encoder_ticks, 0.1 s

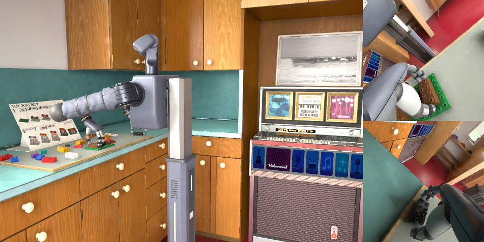R joints 87 62 -104 91 100 -108 -161, 408 -416 34, 0 0 -100, -98 -18 0, 75, tips 15 2 124, 24 92 126, 7 92 125, -10 40 66, -21 39 59. L joints 74 22 -85 91 111 -100 -109, 398 57 45, -1 -4 -100, 100 0 -1, 58, tips 15 -8 125, 24 -80 125, 6 -80 125, -10 -43 56, -22 -42 51. Torso joints 744. Base. Camera -809 1490 413, 42 -90 -13, -91 -42 -1
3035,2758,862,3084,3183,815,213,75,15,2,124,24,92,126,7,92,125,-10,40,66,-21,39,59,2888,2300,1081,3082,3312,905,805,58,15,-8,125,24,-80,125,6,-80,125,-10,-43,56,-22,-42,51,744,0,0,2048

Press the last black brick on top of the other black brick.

3035,2756,862,3081,3184,816,213,66,15,8,124,24,88,125,7,88,125,-10,40,66,-21,39,60,2884,2299,1079,3078,3308,907,801,43,18,-43,118,23,-64,123,5,-63,121,-11,-43,56,-21,-42,51,744,0,0,2048
